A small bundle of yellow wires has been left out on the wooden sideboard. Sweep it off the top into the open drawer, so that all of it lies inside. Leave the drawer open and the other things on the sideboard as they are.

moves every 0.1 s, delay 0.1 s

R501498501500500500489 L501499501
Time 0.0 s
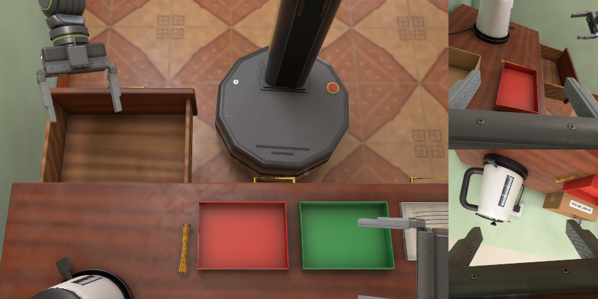C574 R437687320518535408588536532110e434628432 L554671253407536510500474596110e617656320

R501499500500503498500
R502501497501507494479
R504503491502514485500
R505505484503522476472
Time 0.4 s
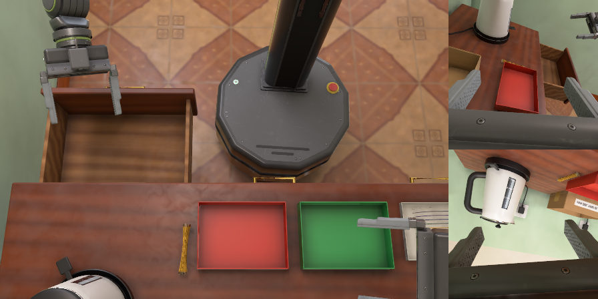C574 R437688317512535407594525522092e436632432 L554671253407536510500473596110e617656320

R505506484503523475500
R504505488502518480500
R504504491503513484500
R504503492503511485500
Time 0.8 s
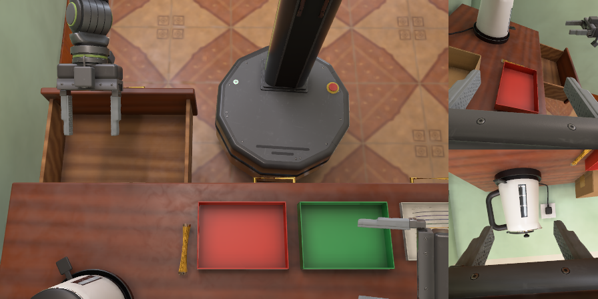C574 R439691310497538407600493494078e443643430 L554671253407536510500473596110e617656320

R505505490503513482489
R507508484504518474500
R510510477506522468490
R512511474508522466500
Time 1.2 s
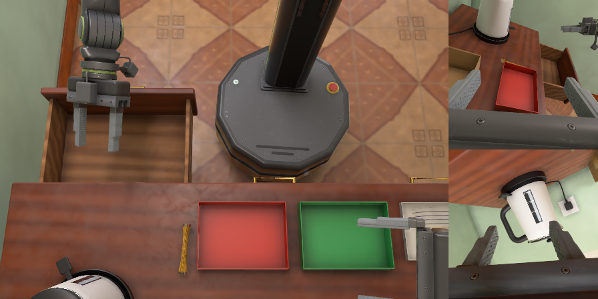C574 R441695303489546412585458468057e449653423 L554671253407536510500474596110e617656320

R512512473508521465489
R513513472509521465500
R514513472510521466500
R515513471511522466500
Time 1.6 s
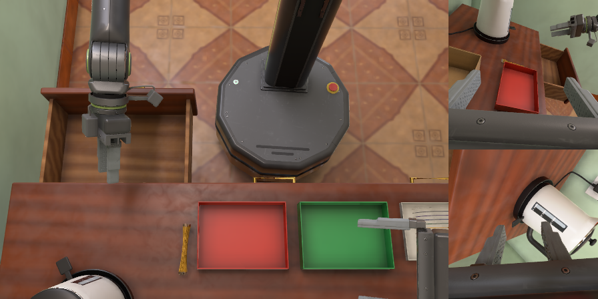C574 R447701290491563423538430439046e452662406 L554671253407536510500474596110e617656320

R516513469511522466500
R517513468512522467500
R517514468513523468500
R518513467514524469500
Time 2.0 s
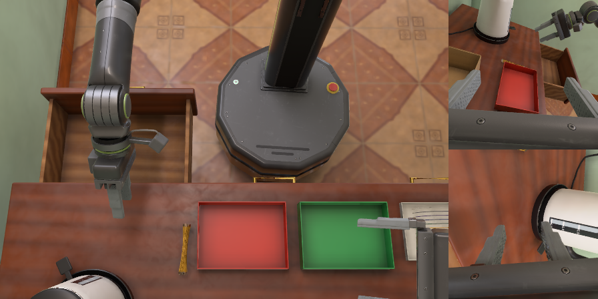C574 R454708275503577436479438424046e456667384 L554671253407536510500474596110e617657320

R519513466514525470500
R520514465514525472500
R521515466514523476500
R522515468513519481500
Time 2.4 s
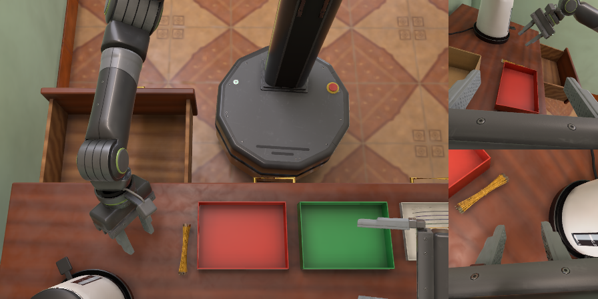C574 R462715260517585450432474431046e462666360 L554671253407536510500474596110e617657320

R520514472512514486500
R518511478510509490500
R514508484508505494500
R510505491506503497500
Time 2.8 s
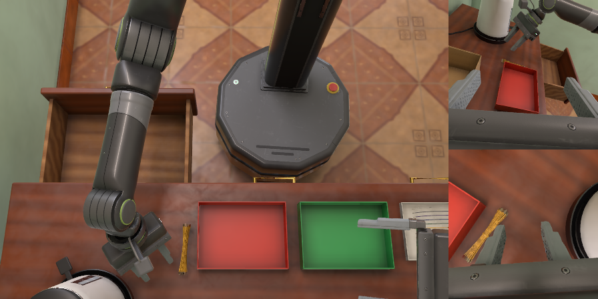C574 R469721250525588460420495440046e468662346 L554671253407536510500473596110e617657320

R506502497503502498500
R502500500
R500499501500500500500
hold
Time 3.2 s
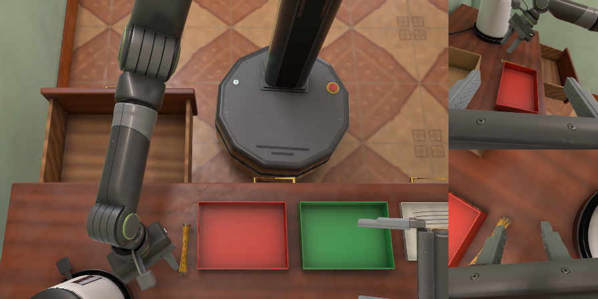C574 R471722248527589463419500442046e470659340 L554671253407536510500474596110e617657320

hold
R501499501
hold
R502498502
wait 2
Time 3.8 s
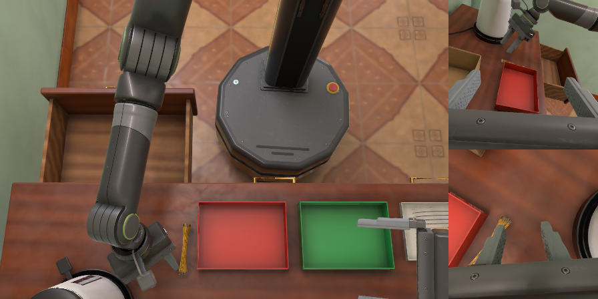C574 R471722248526589463419500442046e470659340 L554671253407536510500473596110e617657320

hold
R504499499
R508501496
R513503492
R516506490
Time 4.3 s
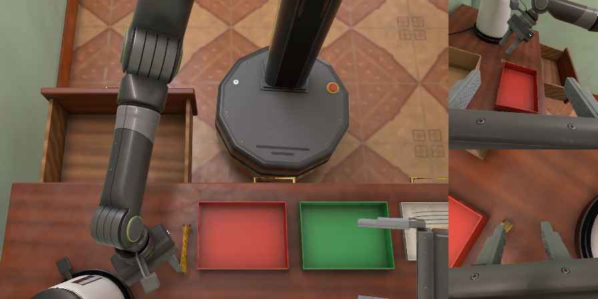C574 R474723246526589463419500442046e472658337 L554671253407536510500474596110e617657320

R516509489
R515511491
R511512495
R506512499
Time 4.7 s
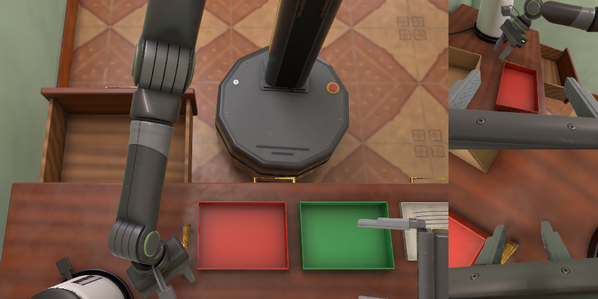C574 R480728241527589463419500442046e477656332 L554671253407536510500474596110e617657320

R502509503
R499506507
R495502512500496501500
R490499516501491501500
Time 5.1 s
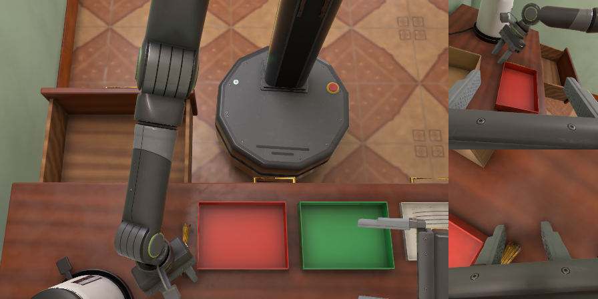C574 R480732243527589464420500440046e478655331 L554671253407536510500473596110e617657320

R488499518501489500500
R488498517500489500500
R485498515500490501500
R484498512500492500500
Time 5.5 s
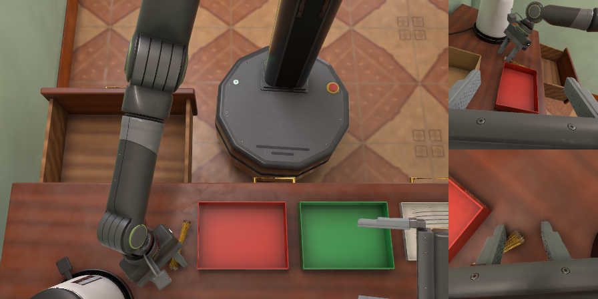C574 R474732250532590469431500428046e472656334 L554671253407536510500473596110e617657320

R486499509500494500500
R489498506500495500500
R495498505
R502498505
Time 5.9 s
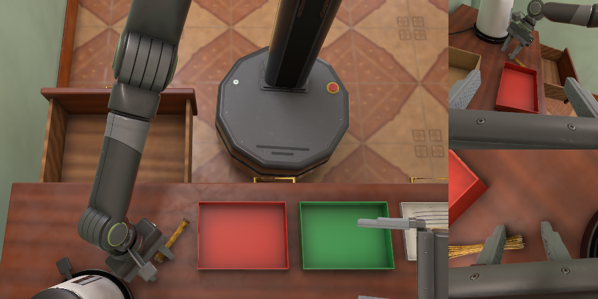C574 R468732252534590472436500423046e469654333 L554671253407536510500473596110e617657320

R511499507500501501500
R517498509501502501500
R519498510501504501500
R518499511500505501500
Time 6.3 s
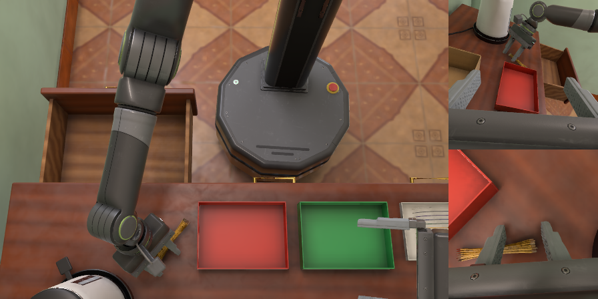C574 R473732254532590472435500424046e471658338 L554671253407536510500474596110e617657320

R514500513500506501500
R508499516501508501500
R501499519501509500500
R495499522501509500500
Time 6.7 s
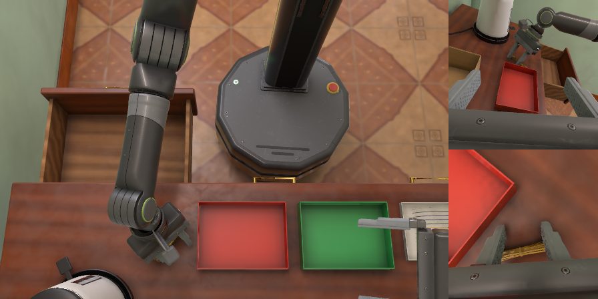C574 R478732260528591469427500432046e473665347 L554671253407536510500473596110e617657320

R487499523501510501500
R481499524501511501500
R476500526501511500500
R473499526501511500500
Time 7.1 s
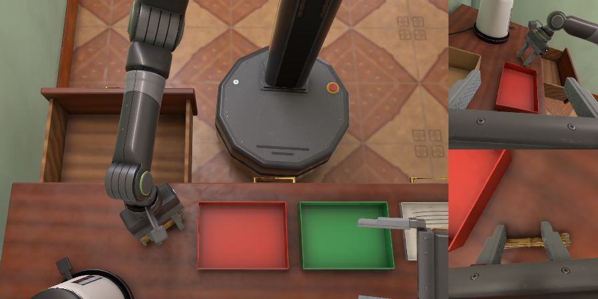C574 R469732272521592467416500446046e469669362 L554671253407536510500473596110e617657320

R473499526501511501500
R475499526501512501500
R477500526501512500500
R478500526500512500500
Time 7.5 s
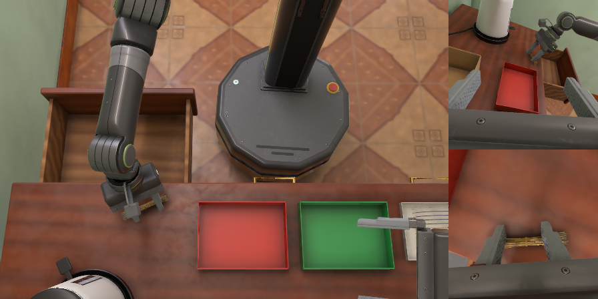C574 R458732283515592465407500462046e462669374 L554671253407536510500473596110e617657320

R480500525500512501500
R482499524501511501500
R485499523501509500500
R487499522500508500500
